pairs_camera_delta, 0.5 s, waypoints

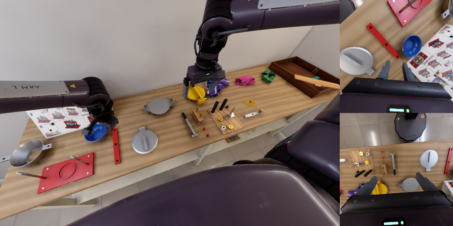R 121 -88 511, 0 60 80, -94 27 -20, 110. L -317 65 609, -31 44 84, -85 -53 -4, 34. Base. Head -20 53. Camera 729, 0 -59 -80

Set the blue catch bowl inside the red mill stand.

R: position x=+0 y=+1 z=-3 rotation rx=+0.1 ry=+0.0 rz=+0.0 | L: position x=-20 y=+17 z=+25 rotation rx=+0.2 ry=+0.0 rz=+0.0 | base forward=+0 left=+0 turn_left=+0.0
